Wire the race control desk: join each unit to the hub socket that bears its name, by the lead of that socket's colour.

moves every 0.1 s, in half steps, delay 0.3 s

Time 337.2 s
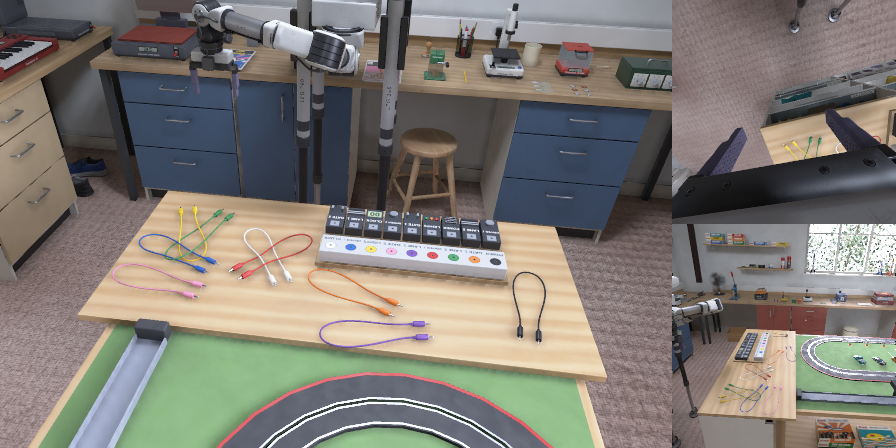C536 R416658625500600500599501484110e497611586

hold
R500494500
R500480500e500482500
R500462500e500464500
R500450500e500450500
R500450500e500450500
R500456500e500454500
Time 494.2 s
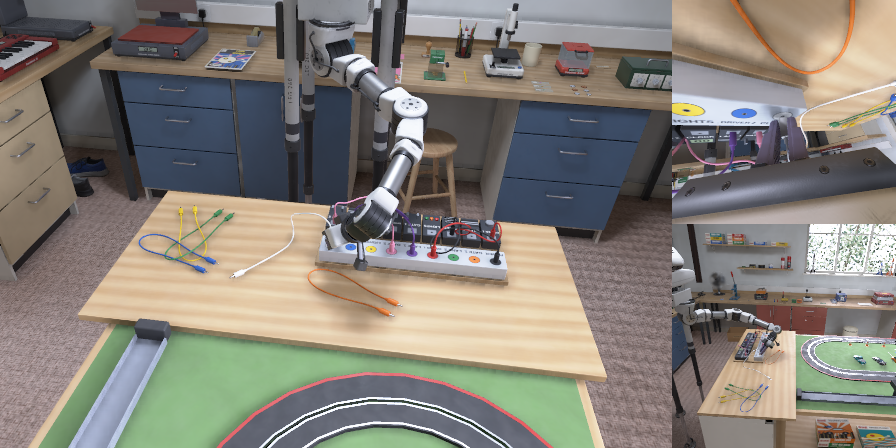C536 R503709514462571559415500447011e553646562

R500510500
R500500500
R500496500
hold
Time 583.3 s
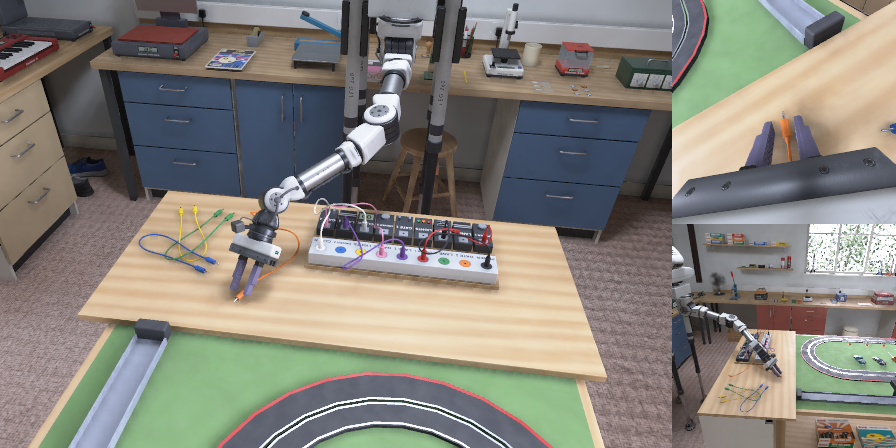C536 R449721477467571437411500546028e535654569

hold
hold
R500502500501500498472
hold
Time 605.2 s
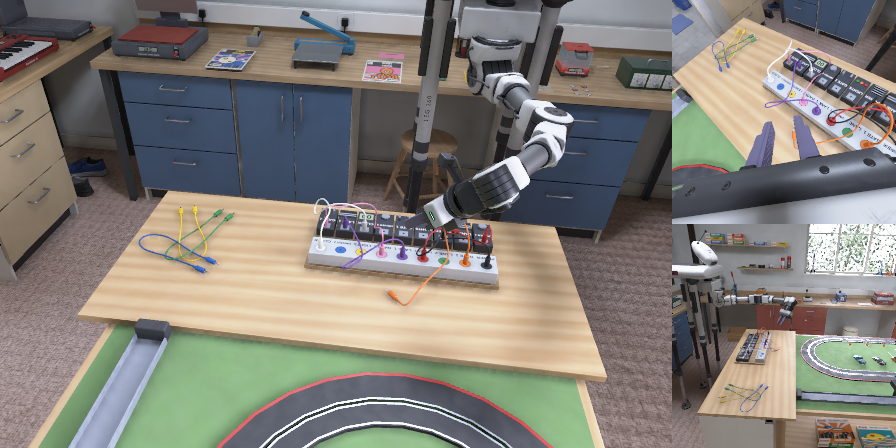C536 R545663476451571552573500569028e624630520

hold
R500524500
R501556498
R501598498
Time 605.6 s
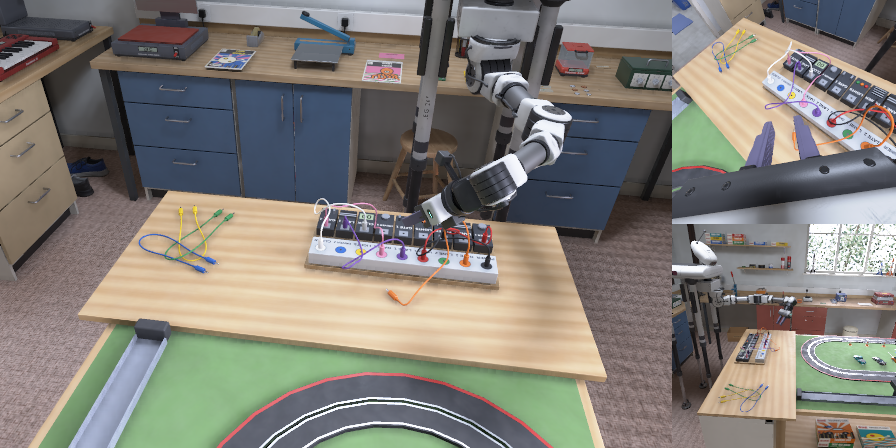C536 R545663476451571551573500569028e624630521

R501622498
R501640498
R501640498
R502632501
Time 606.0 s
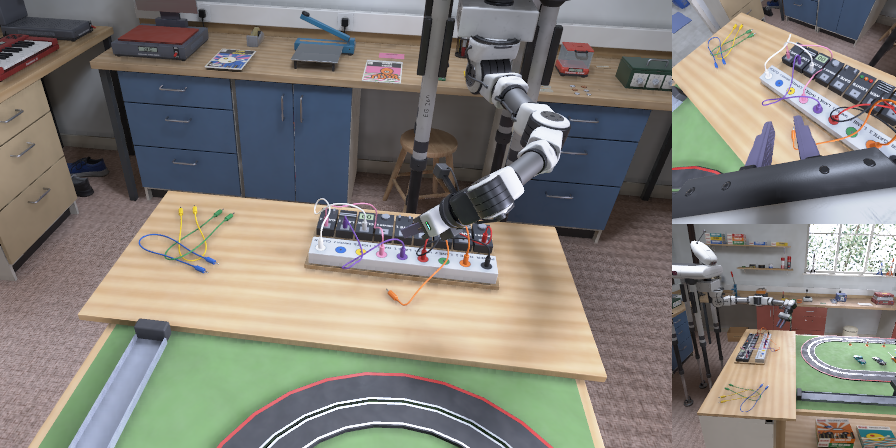C536 R545676476451571552573500569028e624639521

R503616499
R503586499
R500556500
R500526500
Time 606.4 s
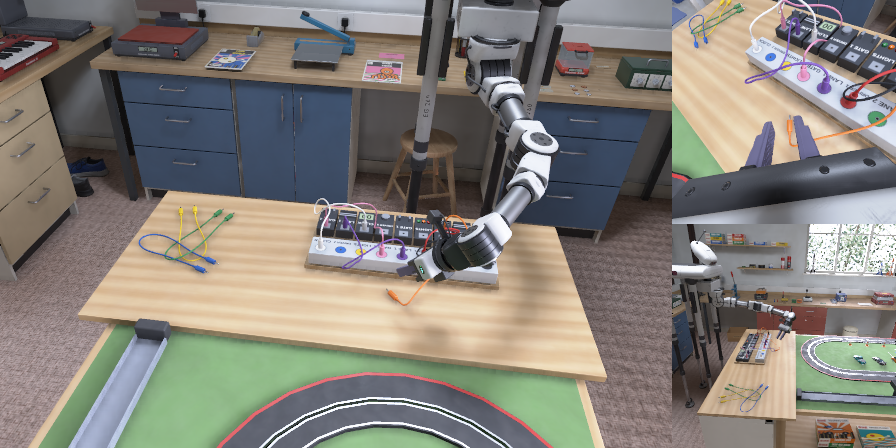C536 R545704476451570552573500569028e620652522

R500510500
hold
hold
hold
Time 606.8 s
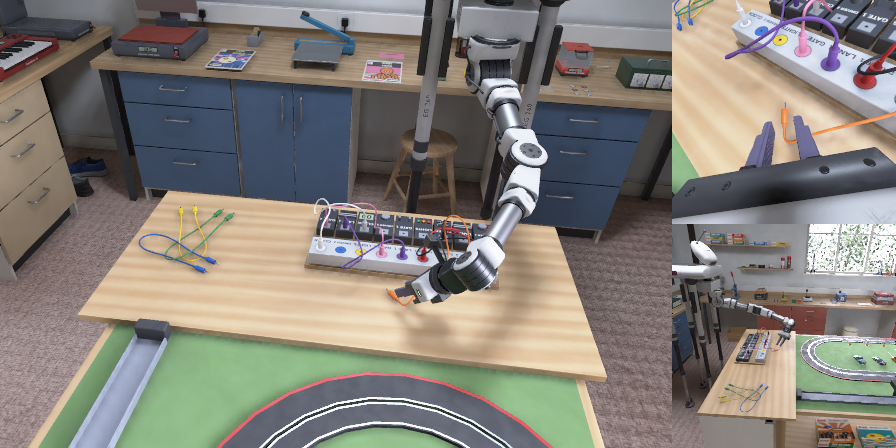C536 R545714476451570552573500569028e618655523

R483512516500496500500
R469526528
R470534529500496500500
R483528516
R494524506
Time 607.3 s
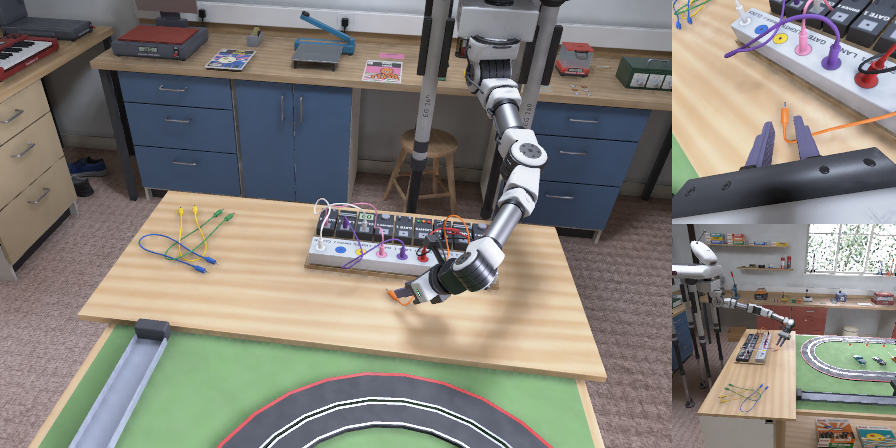C536 R543715477451571551572500570028e619657524

R496518502
R500514500
R500510500
R500506500
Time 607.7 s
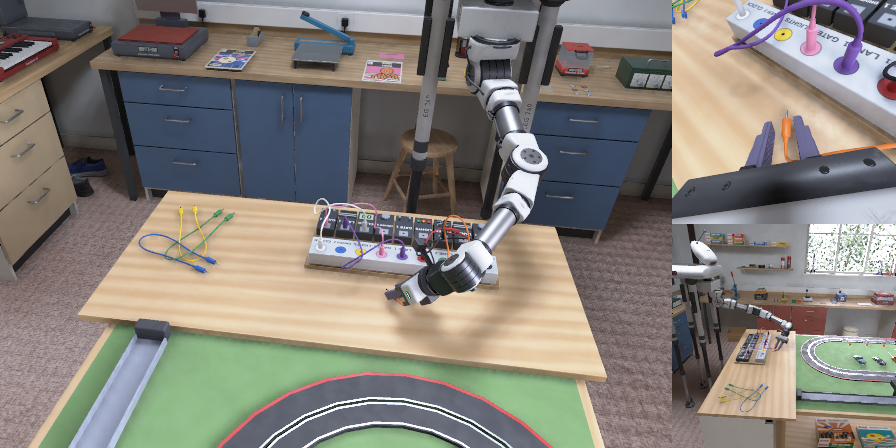C536 R540721480450571550571500571028e619660524

hold
hold
R500502500500500500472
hold
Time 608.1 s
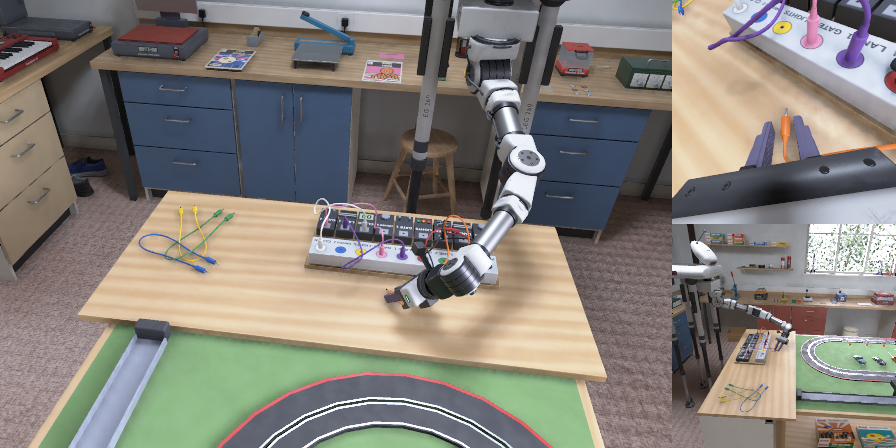C536 R540722480450571550571500571027e618660524

hold
hold
hold
hold
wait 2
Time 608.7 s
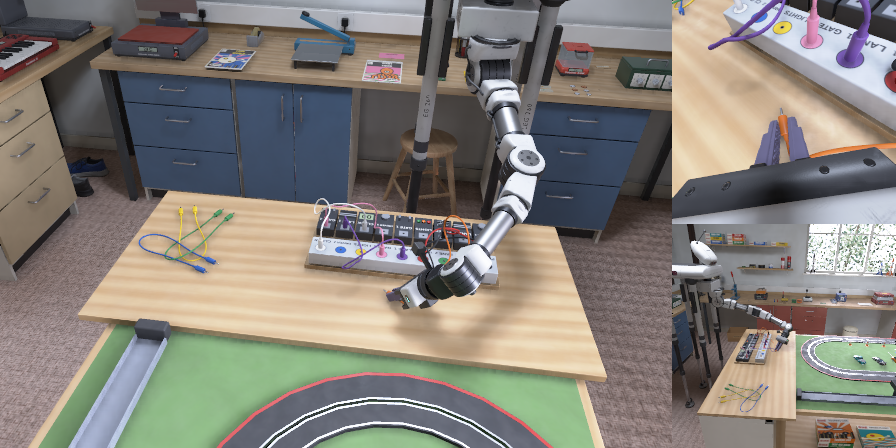C536 R540722480450571550571500571012e618660524

R501480503499500497500
R500452504496500495500
R502412513489500488500e554438489
R504386524481500481500
R507376538474502474500
R506380546470506472500
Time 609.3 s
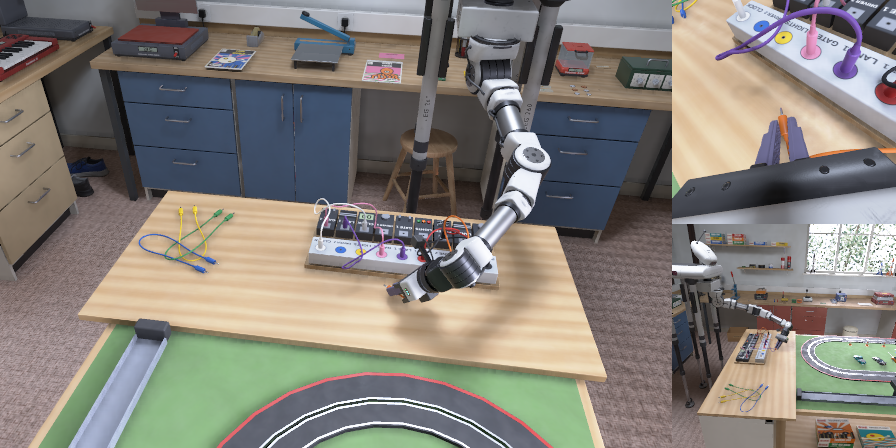C536 R540714481453574548571500571012e624655523

R507386556468508468500
R510392567465510466500
R512402578457512459500
R515416589450514455500
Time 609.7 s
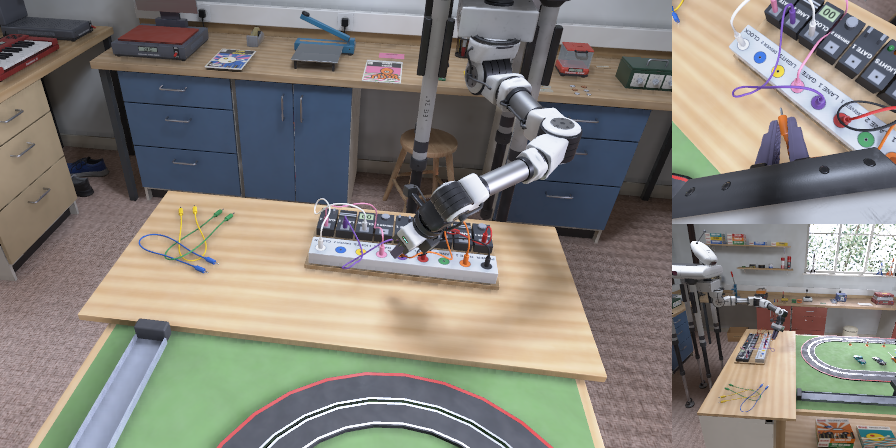C536 R542690490470590532573500569012e635633523

R518444600443514451500e470374521
R521478610437516449500e450428509
R521520607436516451500e425468496
R519554594439514455500e393484490
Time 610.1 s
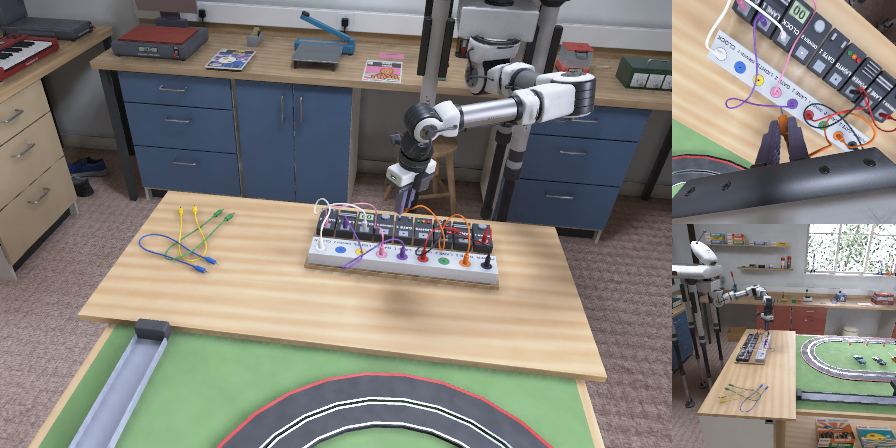C536 R545673508500600499578500562012e633606526

R518584577444512461500e369496491
R516600562450508467500e357518491
R515606540461504476500e365538498
R512600522471502482500e390552500
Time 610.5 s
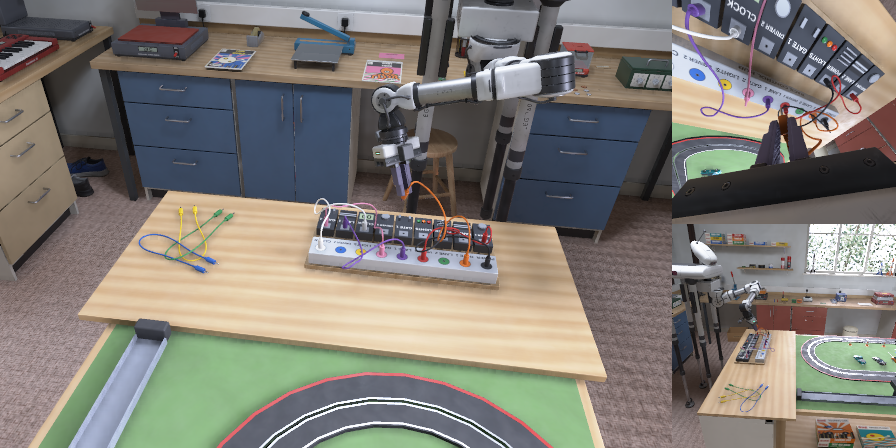C536 R549682527528586457584500554012e614601525

R509578508485500490500
R505554503
R503526499500500500500
hold
